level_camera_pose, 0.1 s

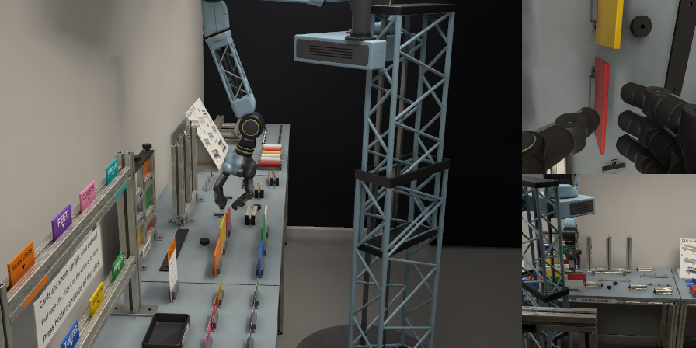R -102 722 2104, -27 96 2, -96 -27 5, 17, tips 0 -22 176, 30 20 178, 0 19 178, -30 20 178. Base. Camera 1621, 0 28 96, 100 -1 0
R475680776473596502404473505017t500500500i500500500m500500500r500500500 B500500500

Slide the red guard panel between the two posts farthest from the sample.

R475682776473596501404473505018
